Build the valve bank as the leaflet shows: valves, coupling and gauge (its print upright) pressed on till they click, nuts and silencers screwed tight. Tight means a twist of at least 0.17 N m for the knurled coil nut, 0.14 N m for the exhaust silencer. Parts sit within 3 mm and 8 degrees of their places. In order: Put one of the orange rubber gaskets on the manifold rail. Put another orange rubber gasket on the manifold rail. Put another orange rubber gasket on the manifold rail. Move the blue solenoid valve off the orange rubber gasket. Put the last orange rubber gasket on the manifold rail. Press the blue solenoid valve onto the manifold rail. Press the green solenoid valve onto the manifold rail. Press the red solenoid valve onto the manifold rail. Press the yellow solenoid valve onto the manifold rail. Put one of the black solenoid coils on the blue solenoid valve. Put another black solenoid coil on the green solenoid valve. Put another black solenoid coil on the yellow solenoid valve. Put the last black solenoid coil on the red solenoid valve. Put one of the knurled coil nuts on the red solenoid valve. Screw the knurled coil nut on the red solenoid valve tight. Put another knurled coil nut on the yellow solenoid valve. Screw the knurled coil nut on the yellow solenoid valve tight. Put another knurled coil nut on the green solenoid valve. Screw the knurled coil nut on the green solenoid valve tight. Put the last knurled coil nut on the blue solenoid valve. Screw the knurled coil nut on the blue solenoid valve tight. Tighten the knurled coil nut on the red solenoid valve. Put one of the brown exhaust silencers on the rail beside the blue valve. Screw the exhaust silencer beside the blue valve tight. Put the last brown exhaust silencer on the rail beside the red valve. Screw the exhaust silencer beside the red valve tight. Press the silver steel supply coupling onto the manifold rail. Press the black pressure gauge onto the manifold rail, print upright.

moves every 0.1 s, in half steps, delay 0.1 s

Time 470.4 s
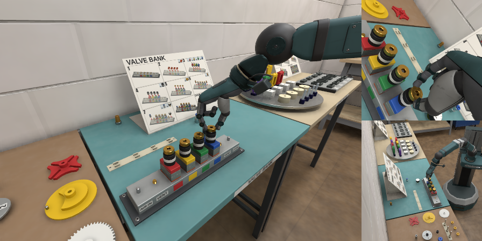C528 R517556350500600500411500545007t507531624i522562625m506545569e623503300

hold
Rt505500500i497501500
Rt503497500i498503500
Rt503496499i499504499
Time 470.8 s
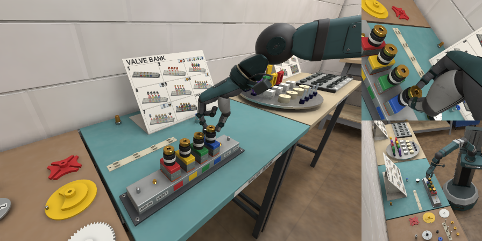C528 R517556350500600500411500545011t515529624i515565625m506545569e623503300

Rt499497499i502503499
Rt491499500i508501500
Rt485504500i513497500
Rt485507500i514493500
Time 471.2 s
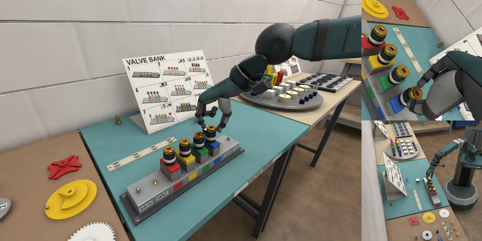C528 R517556350500600500411500545016t511526624i520568625m506545569e623503300

Rt492508500i508493500
Rt500509499i500492499
Rt506510499i495491498
Rt507509499i494491498
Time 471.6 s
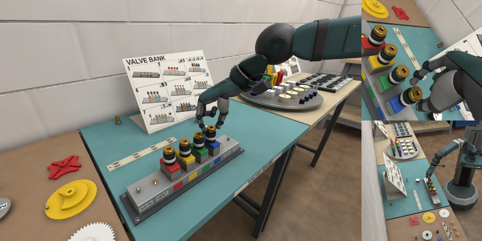C528 R517556350500600500411500545002t501535624i530559625m506545569e623503300

Rt508505500i496494499
Ri496494498
Rt509505499i495494498
Rt510505498i494495497
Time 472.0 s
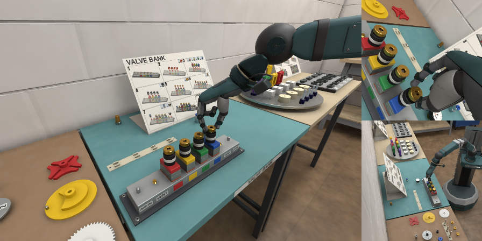C528 R517556350500600500411500545002t503535624i527559625m506545569e623503300

Rt511505498i493495497
Rt512506498i494494497
Rt511507498i494492498
Rt509509497
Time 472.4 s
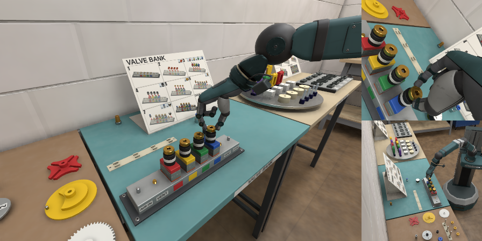C528 R517556350500600500411500545008t509531624i520563625m506545569e623503300

Rt507509497
Rt503498500i499502500
Rt502495500i499505500m500500501
Rt500496500
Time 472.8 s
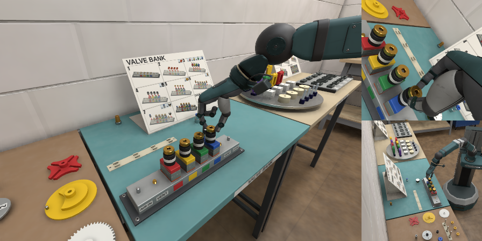C528 R517556350500600500411500545011t516529624i515565626m506545569e623503300

Rt494498499i505502499
Rt487502500i512498500
Rt484506500i514494500
Rt489508500i511493500
